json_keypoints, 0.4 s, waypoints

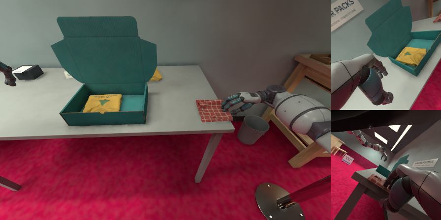R 754 -409 -1, 2 67 -75, 3 75 67, 38, tips 21 29 153, 30 87 155, 6 88 154. L 709 574 238, 1 1 -100, -90 43 -1, 59, tips 21 -18 153, 30 -98 155, 6 -98 155. Base. Head -5 42. Camera 247 -7 492, 74 -7 -67, -9 -100 0
{"right": {"points": [751.3, -488.6, 88.3, 752.9, -430.4, -20.6, 754.6, -387.1, 18.1], "thumb": [21.2, 29.2, 153.0], "index": [30.4, 87.4, 154.7], "middle": [5.8, 87.9, 154.3]}, "left": {"points": [707.7, 572.8, 358.4, 673.1, 590.4, 238.2, 744.9, 556.7, 238.7], "thumb": [20.9, -18.1, 153.1], "index": [30.0, -97.7, 154.6], "middle": [5.9, -98.0, 154.7]}, "base": [0.0, 0.0, 0.000], "head": [-0.089, 0.734]}

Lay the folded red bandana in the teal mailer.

{"right": {"points": [751.3, -490.1, 87.5, 753.1, -431.5, -20.9, 754.9, -389.3, 16.6], "thumb": [21.2, 30.1, 153.0], "index": [29.5, 85.3, 154.7], "middle": [5.8, 85.9, 153.8]}, "left": {"points": [708.0, 572.7, 358.3, 673.1, 590.4, 238.0, 745.3, 556.5, 238.6], "thumb": [21.0, -17.9, 153.1], "index": [29.9, -98.3, 154.6], "middle": [6.0, -98.4, 154.7]}, "base": [0.0, 0.1, 0.000], "head": [-0.090, 0.732]}
